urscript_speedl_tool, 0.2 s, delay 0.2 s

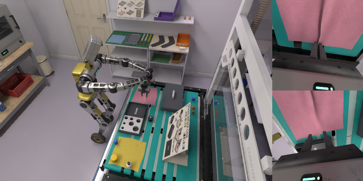R 33 1287 1184, 0 100 0, 96 0 -28, 36. L 92 1357 1390, -1 100 0, -96 -1 29, 5. Base. Camera 1370, -3 71 70, 100 4 0

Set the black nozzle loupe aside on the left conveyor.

speedl(in_tool([0.000, 0.000, 0.000, 0.00, 0.00, 0.00]), a=5) # right
rq_move(172) # right
speedl(in_tool([0.007, 0.002, -0.051, 0.00, 0.00, 0.00]), a=5) # left
rq_move(173) # left
set_base([0.000, 0.000, 0.00])
